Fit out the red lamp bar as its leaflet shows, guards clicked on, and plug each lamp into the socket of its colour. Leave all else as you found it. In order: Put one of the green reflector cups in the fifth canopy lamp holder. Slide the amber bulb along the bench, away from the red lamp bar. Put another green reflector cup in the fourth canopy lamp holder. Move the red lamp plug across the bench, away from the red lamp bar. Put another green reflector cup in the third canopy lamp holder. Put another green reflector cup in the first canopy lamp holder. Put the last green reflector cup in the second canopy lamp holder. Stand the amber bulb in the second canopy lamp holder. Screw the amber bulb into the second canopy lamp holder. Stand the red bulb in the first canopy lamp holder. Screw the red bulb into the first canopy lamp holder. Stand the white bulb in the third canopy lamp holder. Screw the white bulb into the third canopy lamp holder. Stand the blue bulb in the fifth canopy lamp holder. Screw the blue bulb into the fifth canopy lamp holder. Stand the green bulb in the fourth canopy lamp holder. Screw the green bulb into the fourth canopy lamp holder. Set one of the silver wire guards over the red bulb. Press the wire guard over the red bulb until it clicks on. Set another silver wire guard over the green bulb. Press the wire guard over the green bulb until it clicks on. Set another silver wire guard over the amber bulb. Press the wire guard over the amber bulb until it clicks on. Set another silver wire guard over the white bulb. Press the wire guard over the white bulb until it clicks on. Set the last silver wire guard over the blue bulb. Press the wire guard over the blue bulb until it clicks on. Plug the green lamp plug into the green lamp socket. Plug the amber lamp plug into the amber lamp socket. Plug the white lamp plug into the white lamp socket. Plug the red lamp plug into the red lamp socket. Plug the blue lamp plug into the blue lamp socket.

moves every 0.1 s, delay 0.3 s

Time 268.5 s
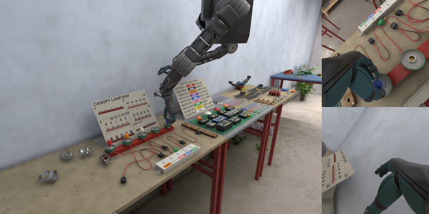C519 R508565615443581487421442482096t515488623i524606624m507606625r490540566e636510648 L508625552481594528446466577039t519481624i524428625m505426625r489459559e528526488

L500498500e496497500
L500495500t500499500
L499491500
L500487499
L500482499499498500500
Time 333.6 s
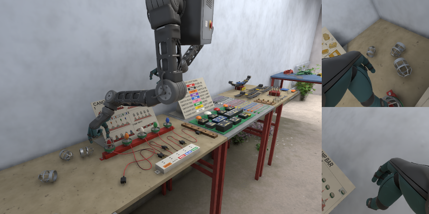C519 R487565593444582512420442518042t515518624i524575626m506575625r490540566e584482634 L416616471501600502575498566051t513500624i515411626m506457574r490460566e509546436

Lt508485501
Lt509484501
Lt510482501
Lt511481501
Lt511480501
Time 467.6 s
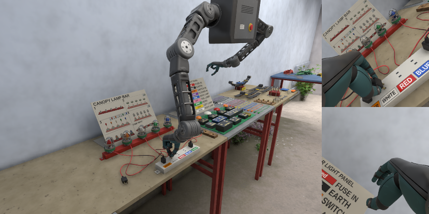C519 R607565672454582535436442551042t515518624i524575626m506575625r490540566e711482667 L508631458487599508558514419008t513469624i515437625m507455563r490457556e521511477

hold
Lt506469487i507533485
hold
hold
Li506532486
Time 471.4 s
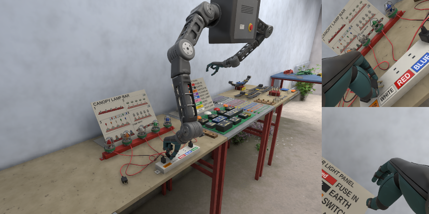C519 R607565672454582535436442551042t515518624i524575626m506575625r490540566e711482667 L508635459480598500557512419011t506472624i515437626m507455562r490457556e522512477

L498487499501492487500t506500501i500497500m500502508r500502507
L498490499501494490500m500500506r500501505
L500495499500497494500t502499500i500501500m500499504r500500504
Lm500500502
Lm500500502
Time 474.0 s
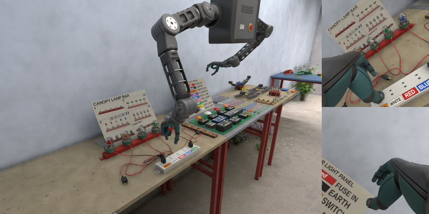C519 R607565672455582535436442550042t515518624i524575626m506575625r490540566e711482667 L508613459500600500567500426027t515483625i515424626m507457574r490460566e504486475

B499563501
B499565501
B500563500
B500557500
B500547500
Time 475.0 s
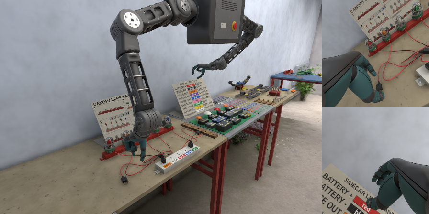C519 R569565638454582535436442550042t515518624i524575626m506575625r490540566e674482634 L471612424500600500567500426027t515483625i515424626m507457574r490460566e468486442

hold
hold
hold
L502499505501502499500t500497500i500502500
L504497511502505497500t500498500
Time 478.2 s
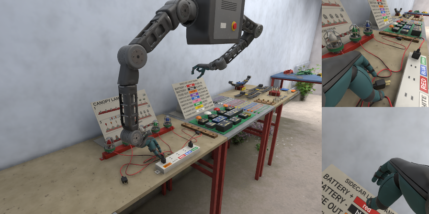C519 R569565638454582535436442550042t515518624i524575626m506575625r490540566e673482633 L494640472556583497496500400025t515481625i515426626m507457574r490460566e469514457

hold
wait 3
L501500500
hold
hold
hold
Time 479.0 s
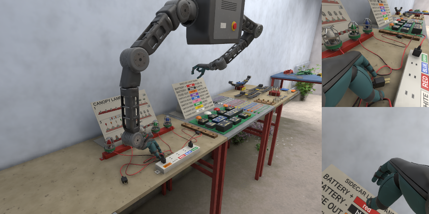C519 R569565638454582535436442550042t515518624i524575626m506575625r490540566e673482633 L494642472556583497496499400025t515481625i515426626m507457574r490460566e471517459

Lt500495500i500505500
hold
Lt500495500i500505500
Lt500495500i500506500
Lt500495500i500505500
Lt500495500i500506500
Lt500495500i500506500
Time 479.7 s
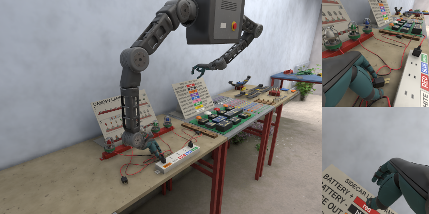C519 R569565638454582535436442550042t515518624i524575626m506575625r490540566e673482633 L494642472556583497496499400017t515476625i515430626m507457574r490460566e471516459

Lt499495500i500506500
Lt499495500i500506500
Lt500495500i501506500
Lt500495499i501506499
Lt501486496i502514495m500500498r500500498
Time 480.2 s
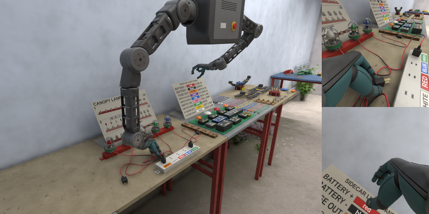C519 R569565638454582535436442550042t515518624i524575626m506575625r490540566e673482633 L494642472556583497496499400006t515469625i515439626m507457574r490460566e471516459

L501500500t502478492i504522491m500500497r500500497
Lt502476491i504523490m500500497
Li503523491m500500497r500500497
Lt503478492m500500497r500500497
Lm500500497
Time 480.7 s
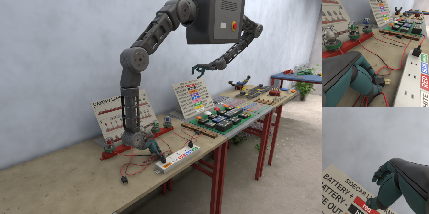C519 R569565638454582535436442550042t515518624i524575626m506575625r490540566e673482633 L495642472556583497496499400002t515466625i518441626m507457572r490460564e471516459

Lm500500497r500500497
hold
Lm500500497r500499497
hold
Lm500500498
Lt505487496i497514494m500500501r500500501
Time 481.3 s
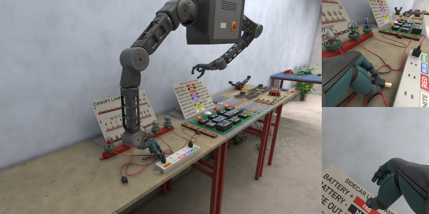C519 R569565638454582535436442550042t515518624i524575626m506575625r490540566e673482633 L495642472556583497496499400001t512465624i522442627m507456567r490460559e471516458

Lt504504499i495497498m500500506r500501505
Lt503515500i494484499m500501508r500502507
Lt503516500i496482499m500500506r500501506
Lt501515500i497484500m499499504r500500504
Lt500506500i499494500
hold
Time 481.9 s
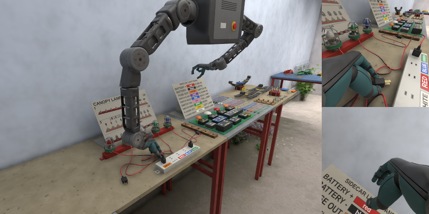C519 R569565638454582535436442550042t515518624i524575626m506575625r490540566e673482633 L494642472556583497496499400007t514470624i517438625m507457570r490460562e471516458

Li500501500m500500501
Lt500499500
hold
Li500501500
hold
L499499500
L499497500
L497492500e492491499
L496486501
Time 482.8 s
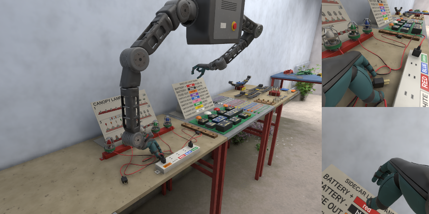C519 R569565638454582535436442550042t515518624i524575626m506575625r490540566e673482633 L495642472556583497496499400026t515482624i515424625m506456574r490460566e471516458

L494479503
L493473504
L491468506
L490467508
L492473507
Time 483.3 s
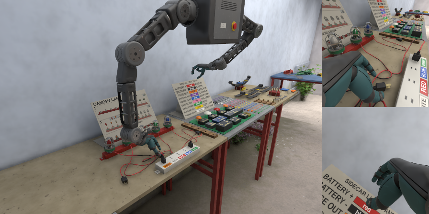C519 R569565638454582535436442550042t515518624i524575626m506575625r490540566e673482633 L493636473556583497496499400026t515482624i515424625m506456574r490460566e467511457

L495481505
L498490502
hold
hold
hold
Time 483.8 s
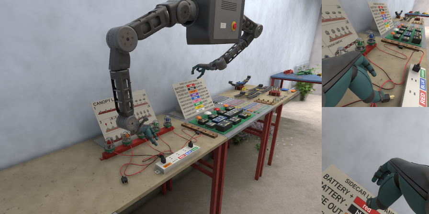C519 R569565638454582535436442550042t515518624i524575626m506575625r490540566e673482633 L489623476555583497496499400026t515482624i515424625m506456574r490460566e461496452

Lt500501501i500499501
Lt500507501i501491501m500499511
Lt500518501i502482501m499489532
Lt500526499i505477499m499461547
Lt500524498i506479498m500439539
Li503488498m501453519
Li504494499m501472503
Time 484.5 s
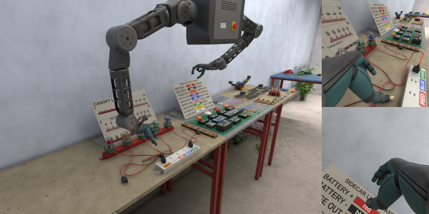C519 R569565638454582535436442550042t515518624i524575626m506575625r490540566e673482633 L489622476556583497496499400038t515488625i516415627m506456587r490460566e460495452

Lm501490499
hold
hold
hold
hold
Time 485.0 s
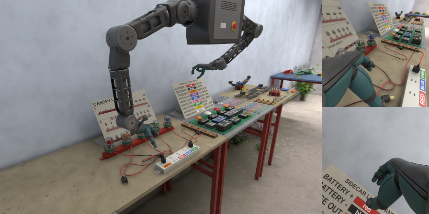C519 R569565638454582535436442550042t515518624i524575626m506575625r490540566e673482633 L489622476556583497496499400096t515512623i523395624m506396626r490460566e460495452

L499502499500501499500t500486501i500513501m500509500
L497505498500502498500t500484501i500515501m500512500
L496511497500503497500t500485501i500513501m500512500
L496515496500504495500t500488500i500511500m500512500
L496518496500505494500t500486500i500512500m500512500
L496518496500505495500t500487500m500512500
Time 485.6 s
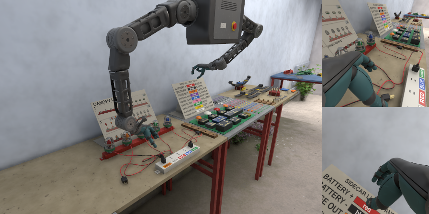C519 R569565638454582535436442550042t515518624i524575626m506575625r490540566e673482633 L488624475557582496494500400079t515499624i523407625m506403625r490460566e460497453

L497515497499504496500t500489500i500511500m500512500
L498511498499503497500t500491500i500511500m500512500
L499506500t500501500i501500500m500505500
L500502500500501500500t501496499i500502499m500503499
Lt500498500i500503500m500504500
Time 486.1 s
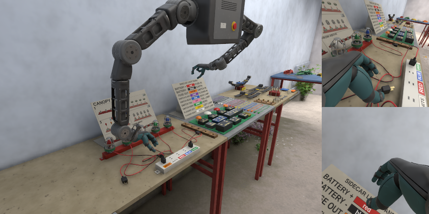C519 R569565638454582535436442550042t515518624i524575626m506575625r490540566e673482633 L487631473563577492487500401045t515482624i523423626m506421625r490460566e463509459

L499500500m500505500
Lt500501500i500501500m500501500
Lt500492499i500503499m500503499r500500499
L502501500t500496499r499500500
L506504499t501489498i500507499m500506499r500500498
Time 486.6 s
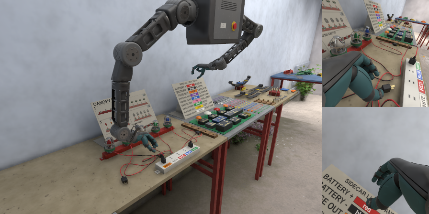C519 R569565638454582535436442550042t515518624i524575626m506575625r490540566e673482633 L486632473564576491486500401033t515478624i523429626m506429625r490460566e464511461

L512508498500499501500t501485496i499509499m500508498r500500497
L516513498500499502500t500504501i500498501m500498501r500500501
L516516498500499502500t499509502r500500502
L513517498
L509515498
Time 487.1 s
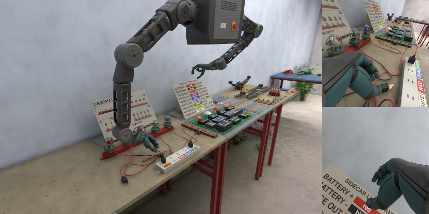C519 R569565638454582535436442550042t515518624i524575626m506575625r490540566e673482633 L489635473563577491487500401013t516464622i523437624m506436623r490460563e465512461

L505511499
L502506500
hold
hold
hold
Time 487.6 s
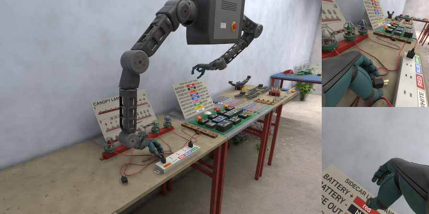C519 R569565638454582535436442550042t515518624i524575626m506575625r490540566e673482633 L495642472562578492487500401031t515476624i523430625m506430625r490460566e470519462

L501500501t500494500i500505500m500505500
hold
Li500506500m500505500
Lt500496500i500506500m500505500
Lt500496500i500505500m500505500
Li500506500m500505500
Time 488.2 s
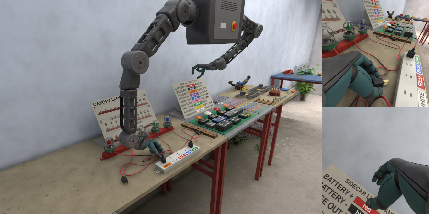C519 R569565638454582535436442550042t515518624i524575626m506575625r490540566e673482633 L495642472562578492487500401022t515471624i523435626m506434625r490460566e471520463

Lt500496500i500506500m500505500
Lt500497499i500502499m500502499
Lt501490497i499505498m500504498r500500498
L500499500t502482494i498508496m499507496r500500497
L501497500t502480493i498510496m499509496
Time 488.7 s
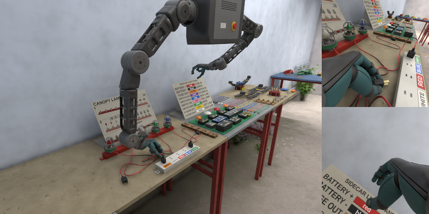C519 R569565638454582535436442550042t515518624i524575626m506575625r490540566e673482633 L495642472562578492487500401013t515469625i524441626m506440626r490460566e471520463

L500493500m499510496r500500497
L500488500m500509496r500500497
L500483500
L500479500r500500497
L500476500
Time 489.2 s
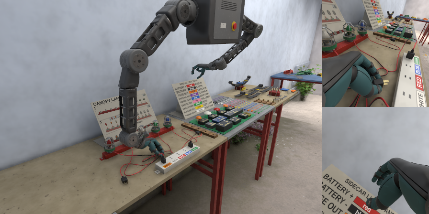C519 R569565638454582535436442550042t515518624i524575626m506575625r490540566e673482633 L495640472562578492487500401011t515467624i523441625m506441625r490460562e470518462

L500474500501500501500r500499497
L502475499501501504500
L504478497502503508500
L507481496503505513500r500499499
L509484494504507519500
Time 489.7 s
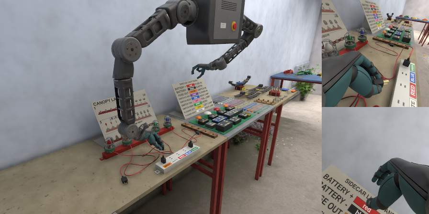C519 R569565638454582535436442550042t515518624i524575626m506575625r490540566e673482633 L495629472561579492487500401011t515467624i523441625m506440625r490459558e464506456

L511487493506508523500
L512491491508509525500r500499499
L513494490509510525500
L513496490509510526500
L512497490510510526500e514496485
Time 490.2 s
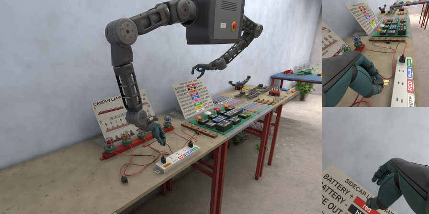C519 R569565638454582535436442550042t515518624i524575626m506575625r490540566e673482633 L498621470534594493477501403011t515467624i523441625m506440625r490458557e461490448

L513498489512511527500
L514499486514512529500
L515501486515512530500
L514502486516512529500
L513503486518512528500
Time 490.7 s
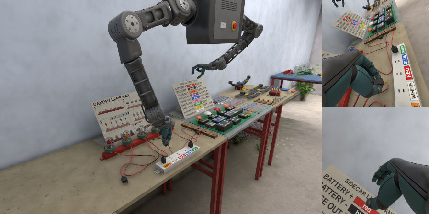C519 R569565638454582535436442550042t515518624i524575626m506575625r490540566e674482633 L503620465490599507459503409011t515467624i523441625m506440625r490457556e467486442

L512504486518512526500
L511504488516511523500
L509504491514509518500
L506504494511507513500
L504503496507504509500
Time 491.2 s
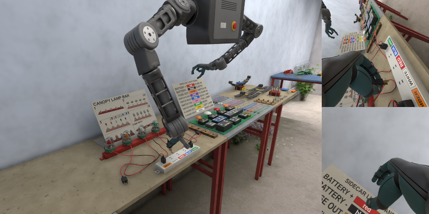C519 R569565638454582535436442550042t515518624i524575626m506575625r490540566e674482633 L508620459451578539440503420011t515467624i523441625m506440625r490457556e481497435

L501502498504502505500
hold
L500500500
hold
hold
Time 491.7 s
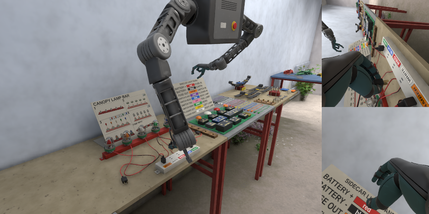C519 R569565638454582535436442550042t515518624i524575626m506575625r490540566e674482633 L510621457442561554433503426011t515467624i523441625m506440625r490457556e493507435

hold
L499503500499501500500t502477491i498511496m499511495
L498506499499503500500t504467485i497516494m499515493
L498511500500504499500t504466484i497517493m499516492
L498515499500505498500i497518493
L498516500499504499500m499517492
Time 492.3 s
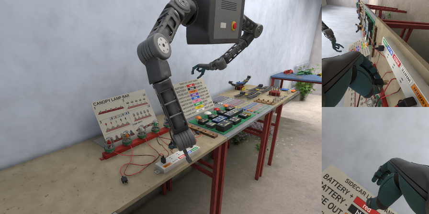C519 R569565638454582535436442550042t515518624i524575626m506575625r490540566e674482633 L510621457443562554433503426011t515467624i523441625m506441625r490457556e493507435

L498514500499503500500
L499510500
L500507500
L500504499
hold
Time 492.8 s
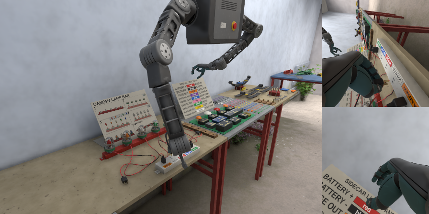C519 R569565638454582535436442550042t515518624i524575626m506575625r490540566e674482633 L509627457447563557428503431010t515466624i522441626m508441625r490457556e495512438

hold
hold
L500501500500501499500
L500503500500502498500
L500505500
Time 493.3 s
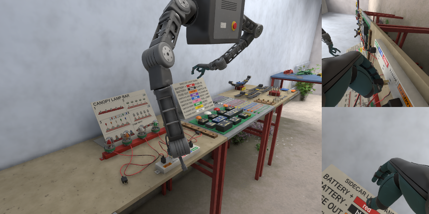C519 R569565638454582535436442550042t515518624i524575626m506575625r490540566e674482633 L509629457447563557428503431010t515466624i522441626m508441625r490457556e497514439

L500506500500501499500
L500506500
hold
L500503500m497517491
L500502499500500500500
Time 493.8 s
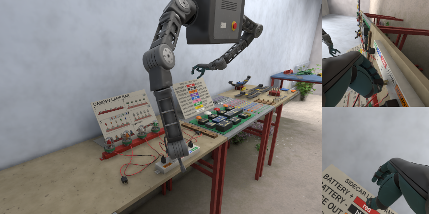C519 R569565638454582535436442550042t515518624i524575626m506575625r490540566e674482633 L509631457450564559426505432010t515466624i522441626m508441625r490457556e497516440

L500501500
hold
hold
Li499518492m502516492
L499501500t506458476i498523489m502520489
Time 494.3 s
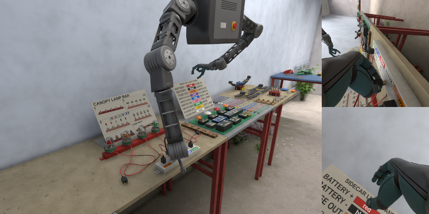C519 R569565638454582535436442550042t515518624i524575626m506575625r490540566e674482633 L509632457450564559426505432010t514466624i522441626m503441625r490457556e498517441

L500502500t507456473i497524488m502522487
L500505500
L500507499t507456473i497525488
L500508499
L500506499
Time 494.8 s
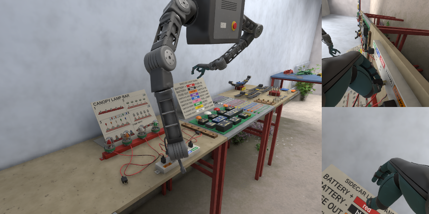C519 R569565638454582535436442550042t515518624i524575626m506575625r490540566e674482633 L509632457450564559426505432009t514465624i523441625m504441625r490457556e498517441

L500505499
hold
hold
hold
L500506499
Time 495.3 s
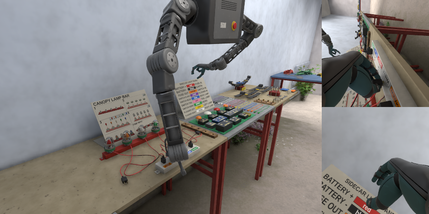C519 R569565638454582535436442550042t515518624i524575626m506575625r490540566e674482633 L510634457450563559426505433009t512465623i522441625m504440625r490457556e501520443

L500508499
L500509500t510456473m501523487
L499510499
hold
hold
hold
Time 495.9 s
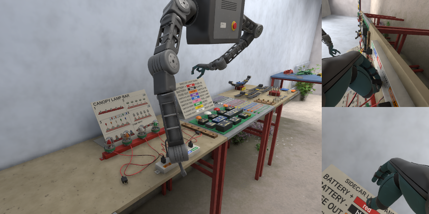C519 R569565638454582535436442550042t515518624i524575626m506575625r490540566e674482633 L510635457450563560426506433009t511464623i522441626m505439625r490457556e502521443

hold
L500506499t505476490i499513495m500513494
L500504499t499500500i500501500m500501500
L500502499t500502500i500498500m500498500
L500499499t500504500i500496500m499496500
L501497498t502510500i500489500m500490500r500501502
L502495497t503514500i501486499m500487499r500501505
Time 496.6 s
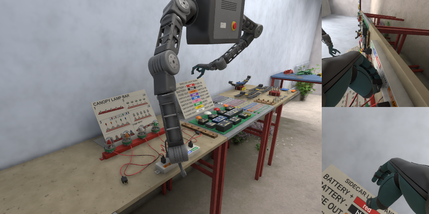C519 R569565638454582535436442550042t515518624i524575626m506575625r490540566e674482633 L510635457450563559427506432012t511466624i522440626m506439626r490457556e502521444

L504491495t503510501i501491500m500492500r500501506
L506486493m500498500r500501506
L508477490t501500500r500501505
L510470489i501501500r500501504
L511461488t500499500
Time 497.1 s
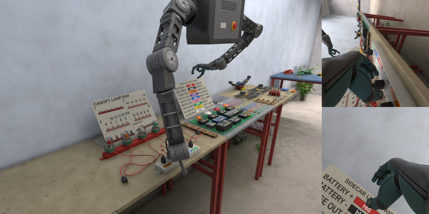C519 R569565638454582535436442550042t515518624i524575626m506575625r490540566e673482633 L511633456450564559426505432038t514479624i523427625m506426625r490458561e500519442

L510458488e478467487
L508462489
L506471492
L505483496
hold
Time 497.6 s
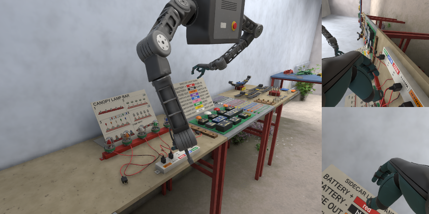C519 R569565638454582535436442550042t515518624i524575626m506575625r490540566e673482633 L516616450450564558426504432036t515479624i524428626m506428625r490460566e493505434

hold
hold
hold
Lt500501500i499498500
Lt500508502i498490502m500509494
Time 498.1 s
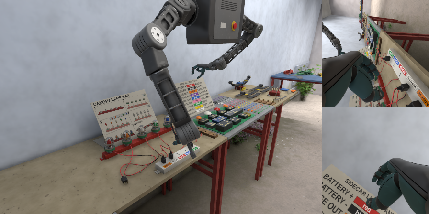C519 R569565638454582535436442550042t515518624i524575626m506575625r490540566e673482633 L517610448450564559426505433036t515479624i524428626m506428625r490460566e489499432

Lt500520502i495478502m499525477
Lt500528500i493473499m500526462
Lt501525497i494478496m500518459
Li498488496m501505472
Li498495498m501502489
Lt500503499m500500495
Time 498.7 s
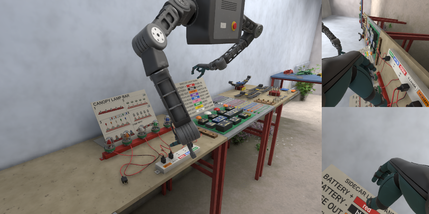C519 R569565638454582535436442550042t515518624i524575626m506575625r490540566e673482633 L517610448450564559426505433058t514502626i518403627m505454595r490460566e489499433

hold
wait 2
Lt500498501i500501501
L500499500499500499500t500483502i500512501
hold
L500498500499500499500t500487501i500512500
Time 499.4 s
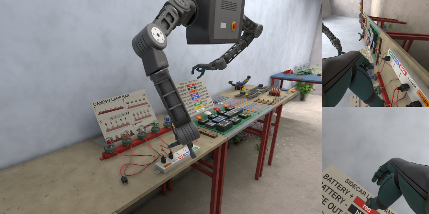C519 R569565638454582535436442550042t515518624i524575626m506575625r490540566e673482633 L517610448450564559426505433071t515512623i515397625m506456574r490460566e489499433

L500498500499500499500i500510500
L500498500499500499500i500510499
L499498500499500499500t500500498i500511500
L500499500499499499500t500494499i500506500
Lt500492499i500505500
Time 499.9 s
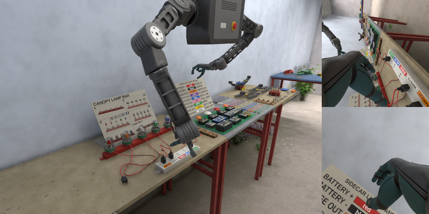C519 R569565638454582535436442550042t515518624i524575626m506575625r490540566e673482633 L517609449451565558426505432045t515495627i515413626m506456574r490460566e488498432

Lt500490500i500504500
Lt500490500
Lt500490499i501513498m500500499r500500499
Lt500497500i500501500m501500500r500500501
Lt501491498i501509498m500500499r500500499
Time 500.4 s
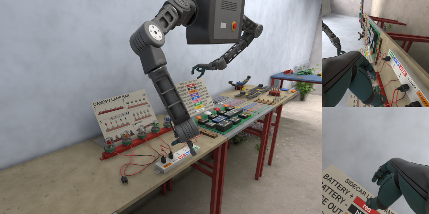C519 R569565638454582535436442550042t515518624i524575626m506575625r490540566e674482633 L517609448451567557427505432033t515488624i515424625m506456574r490460566e487497432

Lt500501500i499494501m500500501r500500501 B500503496
B500512485
B500525468
B499540451
B498551438
